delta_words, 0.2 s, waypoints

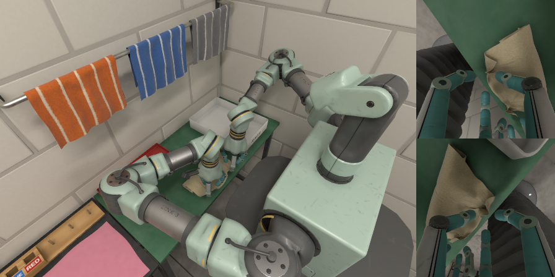R 78 745 577, -9 99 -10, 80 1 -59, 39, tips 0 -28 146, 23 14 147, -24 14 146. L -11 747 470, 0 100 0, -78 0 62, 40, tips 0 28 147, 25 -14 147, -24 -14 147. Base. Camera 1625, -2 72 70, 100 3 0

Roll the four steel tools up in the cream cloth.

R right 3 up 5 away 4 tipright 1 open 1t500500500i500500500m500500500 L left 2 away 7 open 17t500512500i511494500m489494500 B500500500
